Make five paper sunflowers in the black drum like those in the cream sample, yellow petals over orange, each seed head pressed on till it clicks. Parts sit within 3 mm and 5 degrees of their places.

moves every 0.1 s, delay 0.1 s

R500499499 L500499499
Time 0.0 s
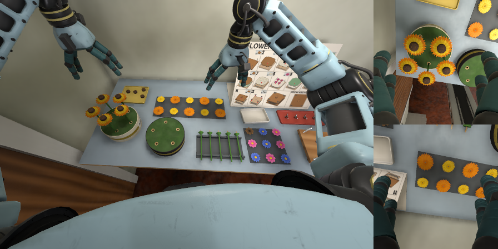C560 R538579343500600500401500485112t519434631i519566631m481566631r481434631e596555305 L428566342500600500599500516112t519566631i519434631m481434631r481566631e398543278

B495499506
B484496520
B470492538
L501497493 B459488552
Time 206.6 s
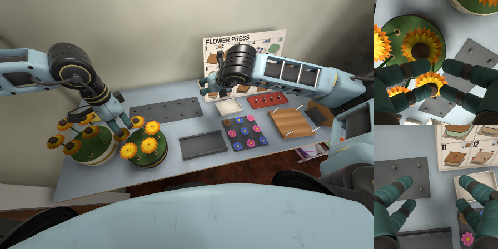C560 R526593347493584555599500512058t519463631i519537631m481537631r481463631e603556296 L442595307500600499438501578017t519517609i519484609m481485609r481515609e385523259

L469504554501524500500t500502500i500496500m500496500e508507518
L468505556501525500500
L467506556501525501500
L466507554502525501500
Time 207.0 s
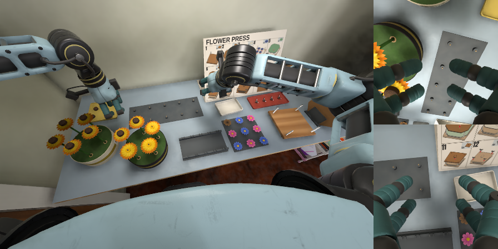C560 R526593346493584555599500512058t519463631i519537631m481537631r481463631e603556296 L433596324501600499461501592028t519522609i519478609m481478609r481522609e387525264

L463513548502523501500
L458520540502522501500
L452528530501520501500
L447535523501519501500
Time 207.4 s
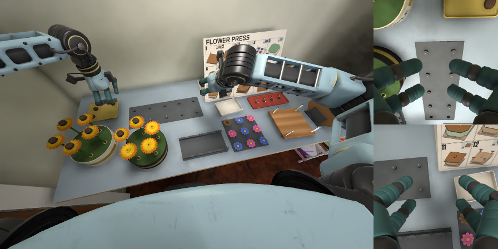C560 R526593346493584555599500512058t519463631i519537631m481537631r481463631e603556296 L421601339500600499485501599028t519522609i519478609m481478609r481522609e390529271

L444539519501519501500
L443542517502518501500
L442542516502518501500
L442542516501518501500
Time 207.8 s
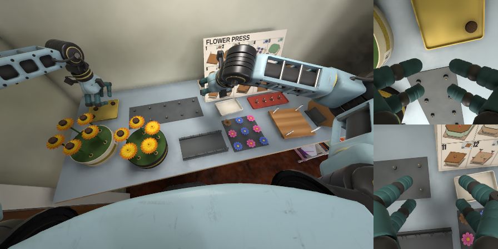C560 R526593346493584555599500512058t519463631i519537631m481537631r481463631e603556296 L404613346500600499506501600028t519522609i519478609m481478609r481522609e390537273

L444541515501518501500
L447539514501517501500
L457531511502513501500
L469523508502510501500
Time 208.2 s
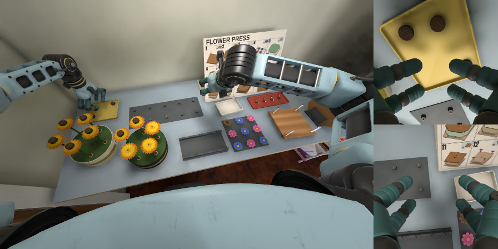C560 R526593346493584555599500512058t519463631i519537631m481537631r481463631e603556296 L387626351500600499525501597028t519522609i519478609m481478609r481522609e392547278

L482513504
hold
hold
hold
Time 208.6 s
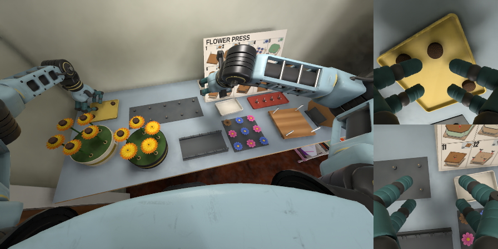C560 R526593346493584555599500512058t519463631i519537631m481537631r481463631e603556296 L381630353500600500531500595028t519522609i519478609m481478609r481522609e396553281

hold
hold
L500504499
L500509498
L501513498
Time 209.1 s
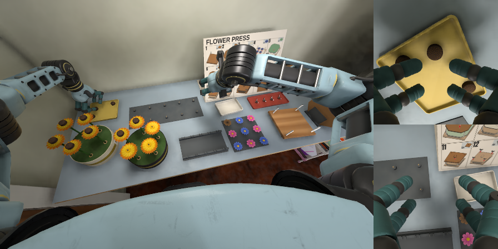C560 R526593346493584555599500512058t519463631i519537631m481537631r481463631e603556296 L380631353500600500531500595028t519522609i519478609m481478609r481522609e396553281

L501515498499500500500
L501516498
L501515498
L501513498
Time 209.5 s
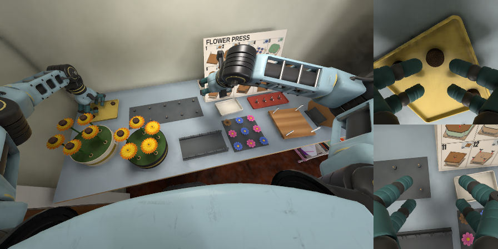C560 R526593346493584555599500512058t519463631i519537631m481537631r481463631e603556296 L380636353500600499531501595028t519522609i519478609m481478609r481522609e398557282

L500510498
hold
hold
hold
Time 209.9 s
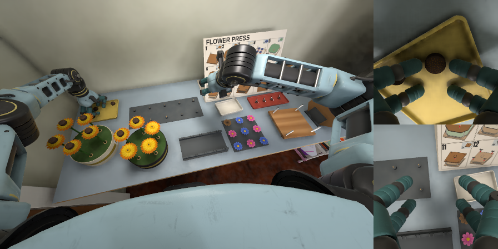C560 R526593346493584555599500512058t519463631i519537631m481537631r481463631e603556296 L380639353500600499531501595027t519522609i519478609m481478609r481522609e400559283

hold
L501502498501500500500t500495500i500505500m500505500r500495500
L501503498
hold
Lm500504501r500496501
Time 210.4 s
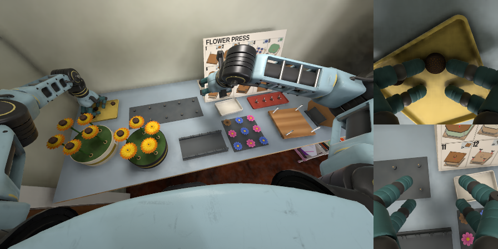C560 R526593346493584555599500512058t519463631i519537631m481537631r481463631e603556296 L380639353500600500531500595020t519518609i519481608m481482608r481518608e399559283

Li500502500m500501500r500499500
Lt500498498i500504498m500502498r500498498
Lt500497498i500505497m500502498r500498498
Lt500496498i500506497m500503498r500496497
Li500505499m500503499r500497499
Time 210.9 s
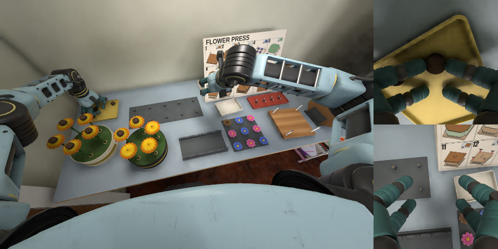C560 R526593347493584555599500512058t519463631i519537631m481537631r481463631e603556296 L380640353500600500531500595018t519517608i519482607m481485607r481516607e399559283

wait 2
L500499498
L501495498
L503487497
L508479496500499500500
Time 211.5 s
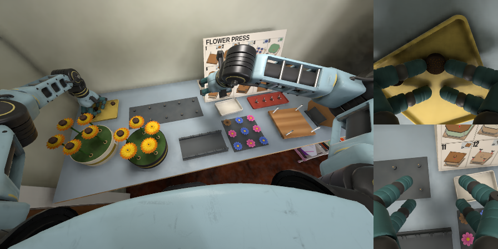C560 R526593347493584555599500512058t519463631i519537631m481537631r481463631e603556296 L380639353500600500531500595018t519517608i519483608m481488606r481513606e399559283

L521471493500497500500e486471492
L535467491500496500500e486468490
L549466488500494500500t500497499i500506497
L557466486500493500500
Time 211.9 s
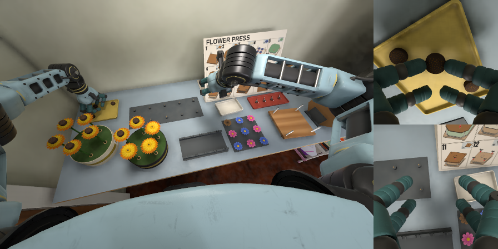C560 R526593346493584555599500512058t519463631i519537631m481537631r481463631e603556296 L386632352499600501529500596018t519516608i519482609m481488606r481513606e394551279

L563465485499493499500
L565465484499493499500
L565465484499493499500
L566465485499492499500
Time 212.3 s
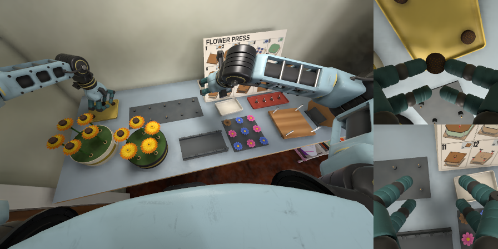C560 R526593346493584555599500512058t519463631i519537631m481537631r481463631e603556296 L404621348499600501522499598018t519516608i519483609m481488606r481513606e391541276

L566465485499492499500e512476505
L566465485499492499500
L565466483499493499500
L564468479499492499500
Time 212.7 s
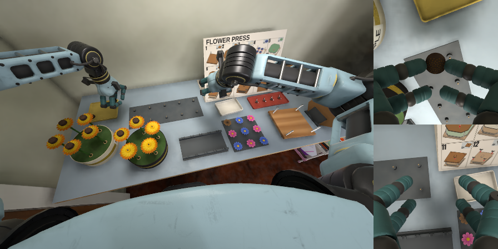C560 R526593346493584554599500512058t519463631i519537631m481537631r481463631e603556296 L425610343499600501513499599018t519516608i519483609m481488606r481513606e394534276

L562474472499492500500
L560479465499492500500
L558484458499492499500
L557488453499492499500
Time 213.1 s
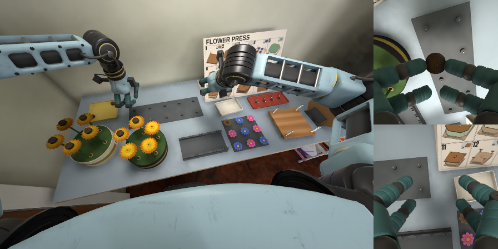C560 R526593346493584554599500512058t519463631i519537631m481537631r481463631e603556296 L444602336499600500505500600018t519516608i519483609m481488606r481513606e398527278

L557490451499492499500e517481504
L556491450499492499500
L555491451499492499500
L551492453499492499500
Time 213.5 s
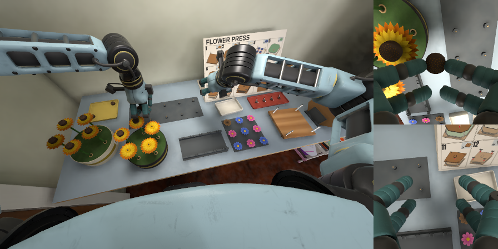C560 R526593346493584555599500512058t519463631i519537631m481537631r481463631e603556296 L462598321499600500496500600018t519516608i519483609m481488606r481513606e403521279

L542493461499493499500
L530495471
L518497483
hold
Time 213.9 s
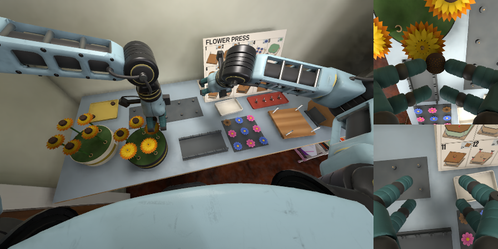C560 R526593346493584555599500512058t519463631i519537631m481537631r481463631e603556296 L476596309500600500488500599018t519516608i519483609m481488606r481513606e409517280

hold
hold
hold
L496499497500499500500
L491500496
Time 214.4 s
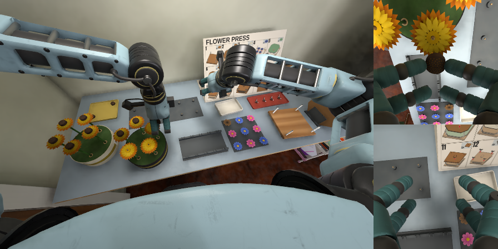C560 R526593346493584555599500512058t519463631i519537631m481537631r481463631e603556296 L478596307500600499487501599018t519516608i519483609m481488606r481513606e411516281

L487500495
L486501495
L488502495
L492503496
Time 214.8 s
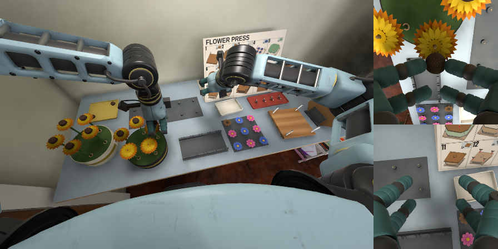C560 R526593346493584555599500512058t519463631i519537631m481537631r481463631e603556296 L475596306500600500487500599018t519516608i519483609m481488606r481513606e408516279

L495504497
L498505498
L499507499
L499507500
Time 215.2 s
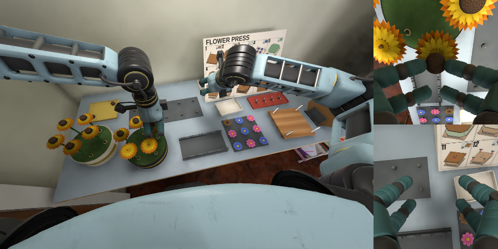C560 R526593346493584555599500512058t519463631i519537631m481537631r481463631e603556296 L473597305500600499487501599018t519516608i519483609m481488606r481513606e406517279

L499507500
L500505501501500500500
L500503501t500497499i500506496
L500502501
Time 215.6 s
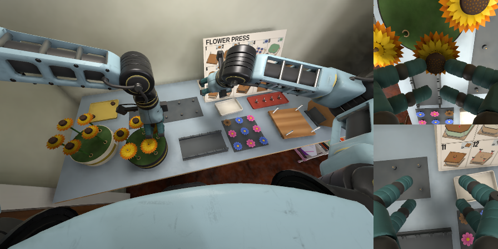C560 R526593346493584555599500512058t519463631i519537631m481537631r481463631e603556296 L473599305500600500487500599017t519516608i519483609m481488606r481513606e406518279

L500500501
hold
hold
hold
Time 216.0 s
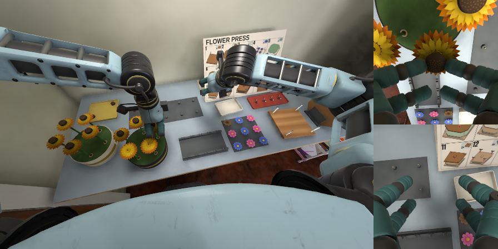C560 R526593347493584555599500512058t519463631i519537631m481537631r481463631e603556296 L473599306500600500487500599017t519517609i519483608m481488606r481513606e407518280

Lt500498499i500504498
Lt500499499i500501499
Lt500501500i500499500m500499500r500501500
Lt500503500i500497500m500497500r500503500
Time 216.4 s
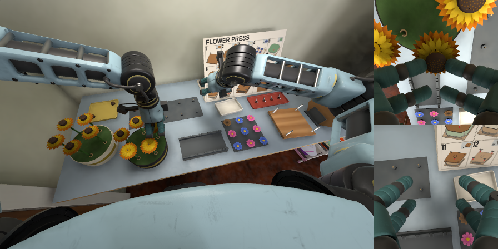C560 R526593346493584555599500512058t519463631i519537631m481537631r481463631e603556296 L473599306500600500487500599018t519517609i519483608m481488606r481513606e407518280

hold
hold
L499499499i500500501m500497501r500503501
L499495498m500496502r500504502
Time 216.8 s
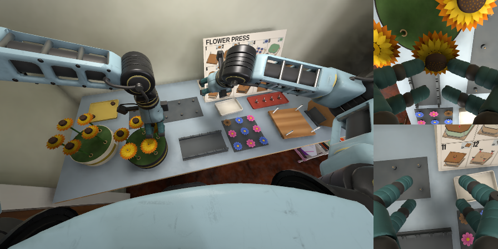C560 R526593346493584555599500512058t519463631i519537631m481537631r481463631e603556296 L473600306500600500487500599024t519520609i519480608m481485606r481515606e407518279

L500491498i500500501m500496502
L500488499m500497502r500503502
L500487499
hold
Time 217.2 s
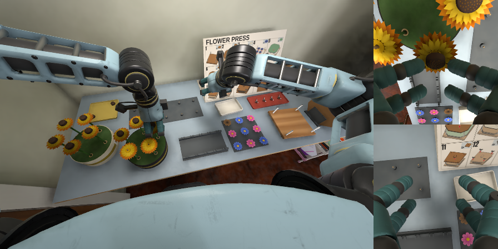C560 R526593346493584555599500512058t519463631i519537631m481537631r481463631e603556296 L473597306500600500487500599023t519520609i519480609m481481608r481519608e406517279

hold
Lm500499500
hold
hold
L500497500500497500500t500502500i500498500m500498500r500503500
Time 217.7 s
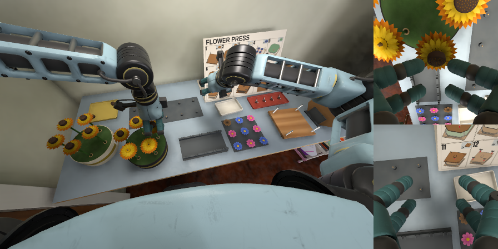C560 R526593346493584555599500512058t519463631i519537631m481537631r481463631e603556296 L473595306500600500487500599023t519520609i519480609m481480609r481519609e406517278

L501495501500494500500
L502495501500492500500i500498500
L503496501500492500500r500501500
L502498501500494500500
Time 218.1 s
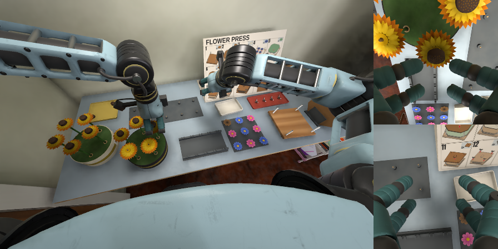C560 R526593346493584555599500512058t519463631i519537631m481537631r481463631e603556296 L474594307500600500481500598027t519522609i519479609m481479609r481522609e406516278

hold
hold
hold
hold
L500504498
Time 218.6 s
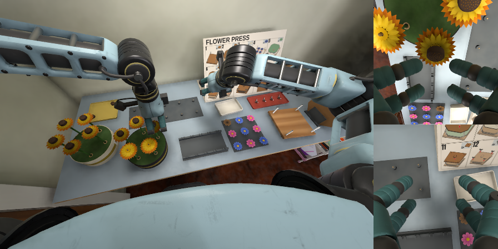C560 R526593346493584555599500512058t519463631i519537631m481537631r481463631e603556296 L474594307500600500477500597028t519522609i519478609m481478609r481522609e407516278

L500509498
L500513498
L500513499e504502503
L500511499
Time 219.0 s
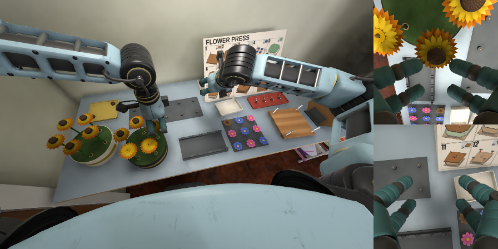C560 R526593346493584555599500512058t519463631i519537631m481537631r481463631e603556296 L474597307500600500477500597028t519522609i519478609m481478609r481522609e407516279

L499507499
L499504499
L499502499
hold
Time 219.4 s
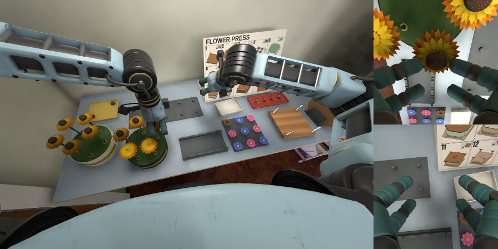C560 R526592346493584555599500512058t519463631i519537631m481537631r481463631e603556296 L474599307500600500477500597028t519522609i519478609m481478609r481522609e408516279

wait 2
L500500499t500495500i500505500m500505500r500495500
hold
Lt500495500i500505500
Lt500499500i500501500m500501500r500499500
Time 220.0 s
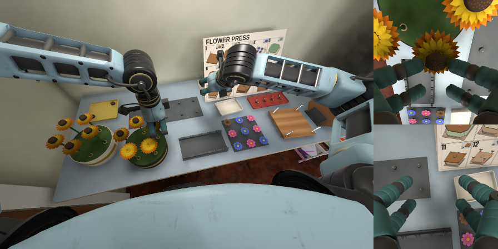C560 R526592346493584555599500512058t519463631i519537631m481537631r481463631e603556296 L474599307500600500477500597022t519519609i519481609m481481609r481519609e408516280

Lt500499499i500502498m500501499r500499499
Lt500498497i500505496m500504497r500496497
Lt500497497i500506496
Lt500496498i500506497m500505498r500495498
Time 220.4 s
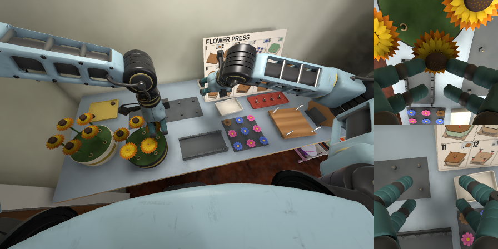C560 R526592346493584555599500512058t519463631i519537631m481537631r481463631e603556296 L474599307500600500477500597019t519518609i519482609m481484608r481517608e408516280

Lm500503499r500497499
hold
hold
L500497499
L500494499
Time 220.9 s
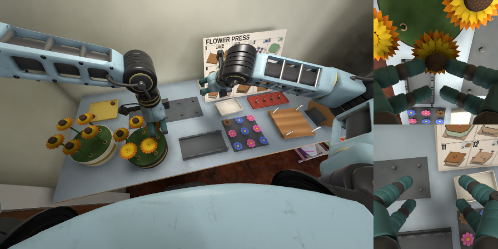C560 R526592346493584555599500512058t519463631i519537631m481537631r481463631e603556296 L474599307500600500477500597018t519517608i519483608m481488606r481513606e408516280

L498490500500501500500
L495487503500502500500
L486487511500505500500
L475490521500508500500
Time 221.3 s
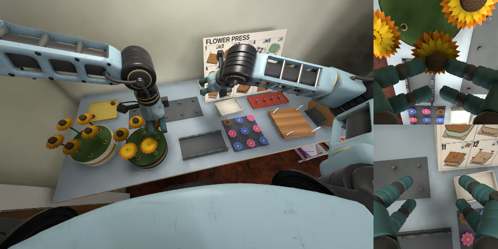C560 R526592346493584555599500512058t519463631i519537631m481537631r481463631e603556296 L474597307500600500478500597018t519517608i519483608m481488606r481513606e408516279

L462495532500513500500
L452499540500516500500
L446502545500518500500
L444504546500519501500
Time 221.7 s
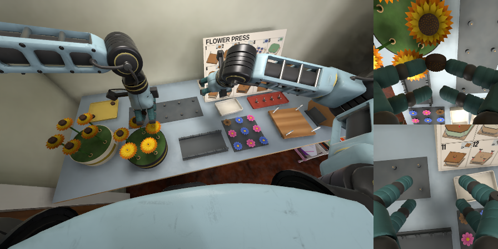C560 R526592347493584555599500512058t519463631i519537631m481537631r481463631e603556296 L464594316501600500489500599018t519517608i519483608m481488606r481513606e402519277

L443507545501519501500
L443510541501519501500
L441518534501518501500e488517498
L440526528501518501500e488518497
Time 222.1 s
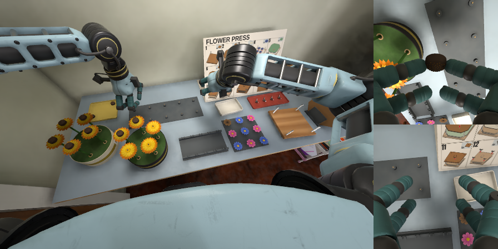C560 R526592346493584555599500512058t519463631i519537631m481537631r481463631e603556296 L447596331501600499510501599018t519517608i519483608m481488606r481513606e396525275

L439534521501517501500
L439538517501517500500
L439540515501517501500
L440541515501517501500
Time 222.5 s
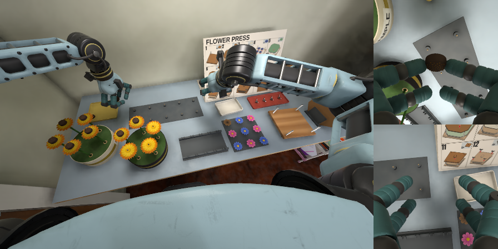C560 R526593346493584555599500512058t519463631i519537631m481537631r481463631e603556296 L428606339501600499529501596018t519517608i519483608m481488606r481513606e392532274

L439541515502517501500
L440541514501516501500
L441540514501516501500
L444538513501515501500
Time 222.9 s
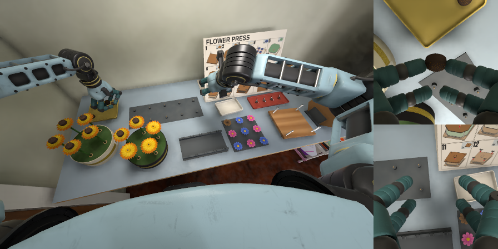C560 R526593346493584555599500512058t519463631i519537631m481537631r481463631e603556296 L409619344501600499546501589018t519517608i519483608m481488606r481512606e390540274

L455530510502513501500
L467522507502509501500
L481513504
L491506502501503501500
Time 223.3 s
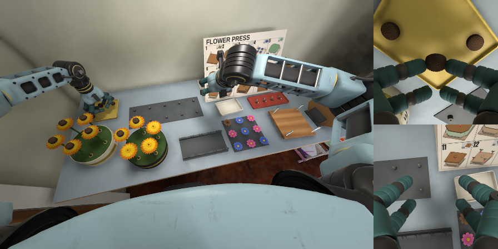C560 R526593346493584555599500512058t519463631i519537631m481537631r481463631e603556296 L393629348500600499559501581018t519517608i519483608m481488606r481513606e391548276

hold
hold
hold
hold
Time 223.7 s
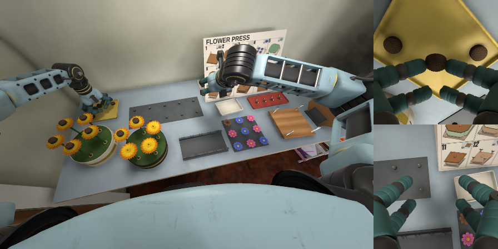C560 R526593346493584555599500512058t519463631i519537631m481537631r481463631e603556296 L391631349500600500561500579018t519517608i519483608m481488606r481513606e391549277

L501505498
L501510498
L501515498
L501515498
L501513499
